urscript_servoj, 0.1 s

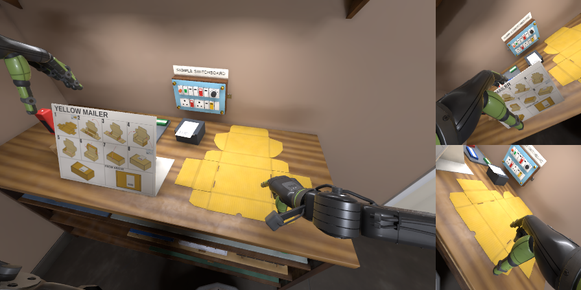R joints 74 50 -93 139 32 -71 72, 380 -88 115, 9 6 -99, 90 42 11, 72, tips 15 -12 123, 15 106 124, 6 44 74, -10 40 66, -22 38 60. L joints 17 99 18 101 99 -86 14, 386 461 397, 0 -2 -100, -100 1 0, 96, tips 15 12 123, 21 -106 124, 4 -106 125, -13 -107 122, -28 -104 102. Torso joints 454. Base. Head 12 43. Camera 102 18 588, 71 14 -69, 20 -98 0
servoj([1.3000, 0.8747, -1.6155, 2.4266, 0.5574, -1.2349, 1.2607]) # right
rq_move(64) # right
set_thumb([0.015, -0.012, 0.123]) # right
set_index([0.015, 0.106, 0.124]) # right
set_middle([0.006, 0.044, 0.074]) # right
set_ring([-0.010, 0.040, 0.066]) # right
set_little([-0.022, 0.038, 0.060]) # right
servoj([0.2964, 1.7280, 0.3209, 1.7651, 1.7366, -1.5076, 0.2431]) # left
rq_move(0) # left
set_thumb([0.015, 0.012, 0.123]) # left
set_index([0.021, -0.106, 0.124]) # left
set_middle([0.004, -0.106, 0.125]) # left
set_ring([-0.013, -0.107, 0.122]) # left
set_little([-0.028, -0.104, 0.102]) # left
set_torso([0.454])
set_base([0.000, 0.000, 0.0000])
set_head([0.2019, 0.7589])

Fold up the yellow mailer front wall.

servoj([1.3020, 0.8747, -1.6145, 2.4274, 0.5601, -1.2356, 1.2602]) # right
set_ring([-0.010, 0.040, 0.067]) # right
set_little([-0.021, 0.038, 0.060]) # right
servoj([0.3828, 1.6913, 0.2213, 1.7538, 1.7610, -1.4940, 0.2049]) # left
set_base([0.000, 0.000, 0.0001])
